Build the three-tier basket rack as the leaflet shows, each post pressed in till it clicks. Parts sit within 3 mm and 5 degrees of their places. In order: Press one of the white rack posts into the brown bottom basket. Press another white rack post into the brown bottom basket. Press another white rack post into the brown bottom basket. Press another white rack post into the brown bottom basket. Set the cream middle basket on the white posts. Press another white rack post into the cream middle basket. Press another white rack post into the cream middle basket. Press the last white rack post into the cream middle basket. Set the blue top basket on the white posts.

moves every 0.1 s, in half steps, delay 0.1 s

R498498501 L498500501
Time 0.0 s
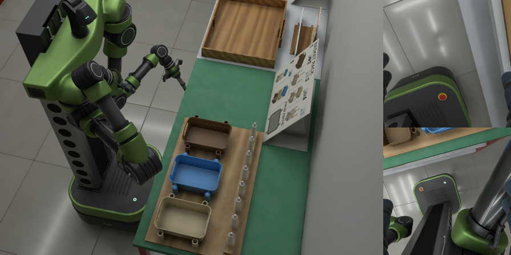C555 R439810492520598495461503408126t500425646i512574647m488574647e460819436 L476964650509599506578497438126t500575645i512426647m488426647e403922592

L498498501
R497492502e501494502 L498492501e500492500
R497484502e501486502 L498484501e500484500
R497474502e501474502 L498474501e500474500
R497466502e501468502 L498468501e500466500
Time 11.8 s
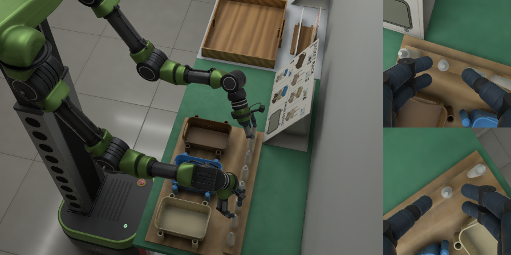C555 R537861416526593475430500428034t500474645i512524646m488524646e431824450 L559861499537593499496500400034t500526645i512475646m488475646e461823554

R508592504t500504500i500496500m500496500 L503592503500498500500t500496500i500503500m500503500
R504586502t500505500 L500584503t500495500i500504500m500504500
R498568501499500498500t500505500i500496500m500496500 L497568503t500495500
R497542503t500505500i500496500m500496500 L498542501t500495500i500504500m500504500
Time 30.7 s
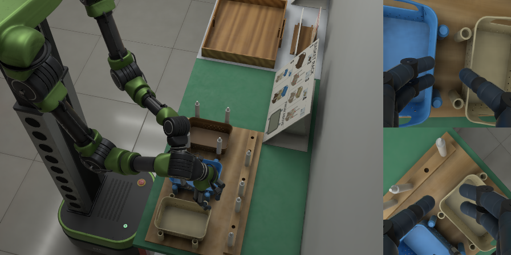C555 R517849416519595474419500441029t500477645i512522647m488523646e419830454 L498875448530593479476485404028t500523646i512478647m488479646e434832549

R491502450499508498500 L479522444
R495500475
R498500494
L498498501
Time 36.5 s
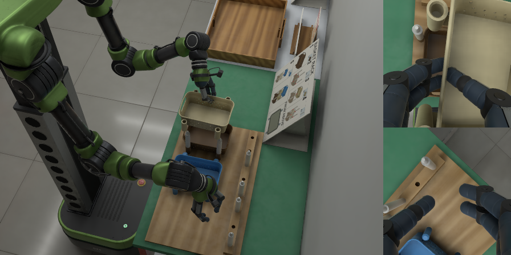C555 R516849407518595473416500446029t500477645i512522647m488523646e420830450 L519845528529593477475484404000t500506644i512492647m488492646e431836571

R497498500 L502536524502500499500t500476485i500523488m500521489
hold
hold
hold
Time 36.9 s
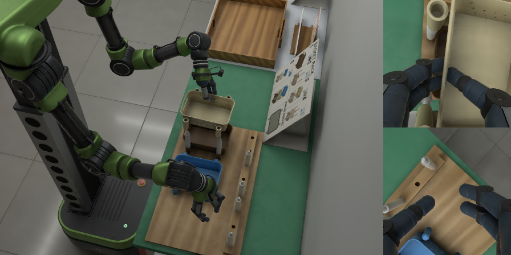C555 R516849407518595473416500446029t500477645i512522647m488523646e420830450 L520850533530593477475484404000t500506645i512493646m488492646e429836573

hold
L500508500499496498500
L500518500500492497500
L499528498
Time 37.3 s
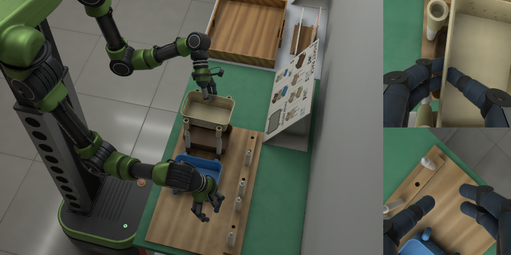C555 R516849407518595473416500446029t500477645i512522647m488523646e420830450 L520851532530593477476484404000t500506645i512493646m488492646e429836573

L497532500
L497534500
R498498501 L498532501
L498520501
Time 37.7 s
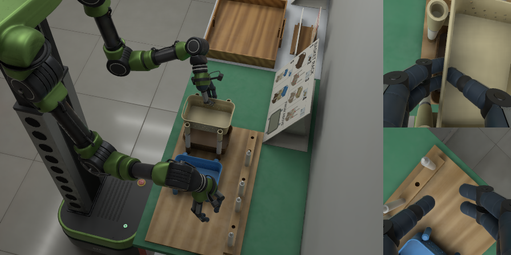C555 R516849407518595473416500446029t500477645i512522647m488523646e420830450 L520857532532592479478485404000t500506645i512493646m488492646e426837573

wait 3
Lt500487494i500512495m500511495
Lt500501500i500501500m500501500
Lt500501500i500499500m500499500
Lt500502500i500497500m500497500
Lt500503500i500496500m500496500
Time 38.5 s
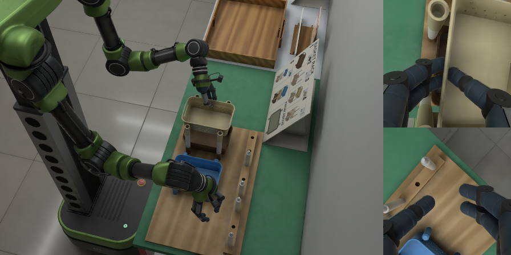C555 R516849407518595473416500446029t500477645i512522647m488523646e420830450 L520858532532592479478485404000t500508645i512491647m488490646e425837573

Lt500508500i500492500m500492500
Lt500509500
Lt500506500m500497501
Lt500503500i500498500
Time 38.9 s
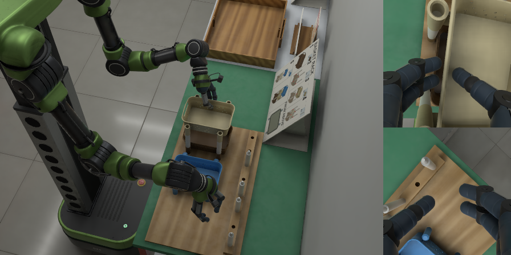C555 R516849407518595473416500446029t500477645i512522647m488523646e420830450 L520859532532592479478485404015t500516645i512484647m488483646e425837573

hold
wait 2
R500492500t500497500i500503500m500502501 L500468506t500508500i500492500m500492500
R503484497 L502438506t500509500m500491500
R508478494m500502500 L513414484502500499500
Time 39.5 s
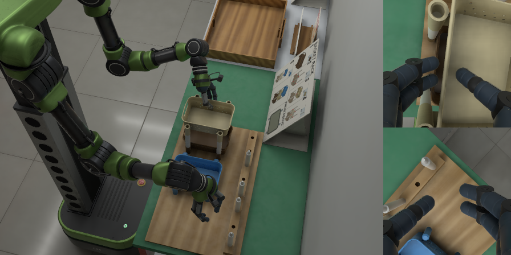C555 R516849407518595473416500446031t500476645i512523647m488523647e420830450 L520856533532592478478485404024t500521645i512480647m488481647e425837573

R515478490 L522414452t500503500
R524486485 L531432416504502499500
R533496483 L539454391506504498500
R534510482 L540476377507506496500
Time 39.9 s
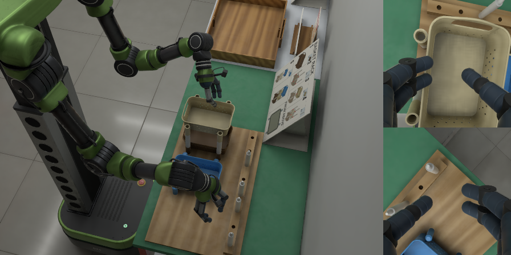C555 R519846405518595473416500446034t500474645i512525647m488525646e423828448 L524843524532593480478487403034t500526645i512476647m488475647e434835571

R535518483500498500500 L540490371506506495500
R534524487499496498500 L536502370506506495500
R532528488499494498500 L536512370506504495500
R529530491497492497500 L538520371506504495500
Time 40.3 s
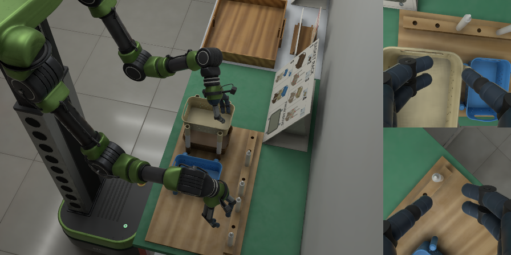C555 R525849402518595473417500445034t500474645i512525647m488525646e428825446 L531842502533593483474492404034t500526645i512475647m488475647e446831562

R528532492496490498500 L536528372505504496500
R523532493496490498500 L536534375505506496500
R520532496496490498500 L534540377505506496500
R517528496497492497500 L534546379506506495500
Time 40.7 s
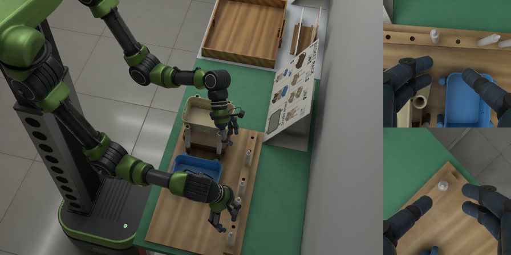C555 R530855401520594472420500440034t500474645i512525647m488525646e430824445 L538847480535593486472496404034t500526645i512475647m488475647e454825550

R516526497497494497500 L533552381
R513524500497494497500 L529556389503504495500
R510522499 L527556399
R507520502 L521552417
